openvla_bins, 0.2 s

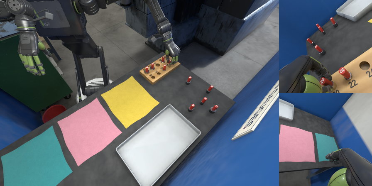R -439 -138 621, 1 56 83, 7 83 -56, 96, tips 15 -12 123, 21 106 124, 4 106 125, -13 107 122, -28 104 102. L 208 -210 907, 3 58 81, -64 -61 46, 8, tips 15 -35 124, 24 -56 125, 7 -59 125, -10 -43 56, -22 -42 51. Base. Camera 705, -1 -56 -83

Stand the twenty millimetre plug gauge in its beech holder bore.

128 128 128 128 128 128 255 128 128 128 128 128 128 128 128 128 128 128 128 128 128 128 129 129 130 128 128 128 0 128 128 128 128 128 128 128 128 128 128 128 128 128 128 128 128 128 128
